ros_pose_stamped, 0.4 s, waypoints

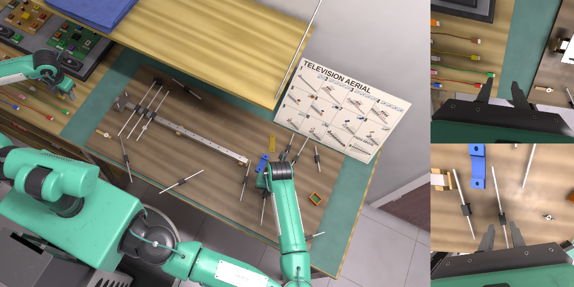R 439 -469 73, -1 0 -100, 27 -96 0, 32. L 412 382 122, 1 0 -100, 1 -100 0, 40. Base. Camera 8 -413 1343, 37 15 -92, 45 -89 4
right_pose: {position: {x: 0.4391, y: -0.4686, z: 0.0730}, orientation: {x: 0.991, y: 0.135, z: -0.006, w: 0.000}}
right_gripper: {position: 0.0320}
left_pose: {position: {x: 0.4120, y: 0.3823, z: 0.1223}, orientation: {x: 1.000, y: 0.004, z: 0.006, w: 0.001}}
left_gripper: {position: 0.0400}
base: {forward: 0.0000, left: 0.0000, turn_left: 0.000}

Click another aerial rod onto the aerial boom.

right_pose: {position: {x: 0.4402, y: -0.4688, z: 0.0314}, orientation: {x: 0.991, y: 0.135, z: -0.004, w: -0.003}}
left_pose: {position: {x: 0.4120, y: 0.3824, z: 0.1222}, orientation: {x: 1.000, y: 0.004, z: 0.006, w: 0.002}}
